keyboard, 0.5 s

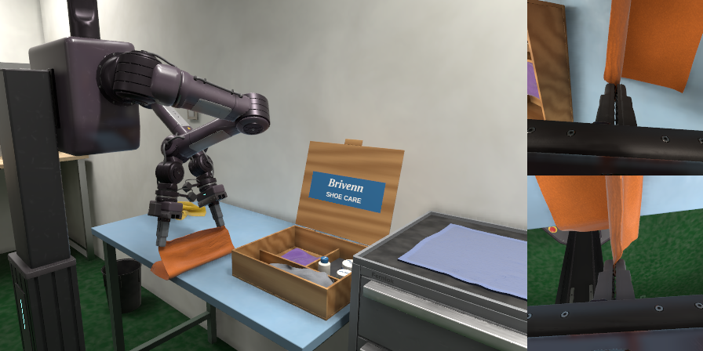R -304 424 1039, -11 95 -31, 74 -13 -66, 2. L -150 424 1206, 32 90 -31, -65 45 62, 2. Base. Camera 523, 0 21 98, 100 0 0

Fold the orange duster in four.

R> a22 f30 w21 k5 q3 l6 x1 L> a22 f30 w21 k6 l6 x2
